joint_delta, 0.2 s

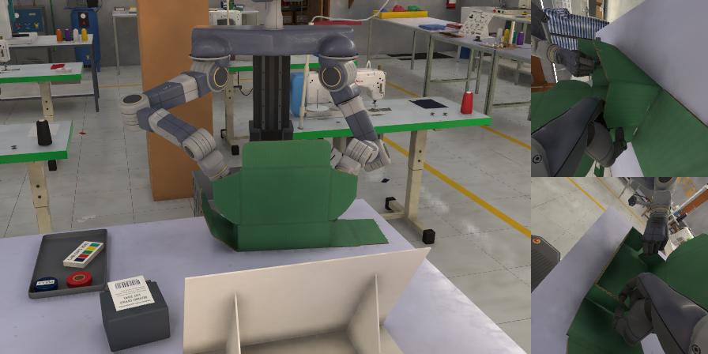R joints 42 76 -94 79 103 -63 -64, 504 -123 49, 9 -9 -99, -5 99 -9, 0, tips 17 38 106, 20 52 107, 6 45 63, -10 43 56, -22 42 51. L joints 58 28 -72 99 52 -57 -85, 536 120 40, 68 3 -73, -5 100 0, 0, tips 18 -40 106, 19 -53 108, 6 -46 62, -10 -43 56, -22 -42 51. Torso joints 647. Base. Camera 1942 -94 732, -93 3 -36, 4 100 0

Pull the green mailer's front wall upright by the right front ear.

R487497499481499496495500t503516490i502485490m500500500r500500500l500500500 L499501500497501500499500t505485491i504516486m500501501r500501500l501501500 B500500500
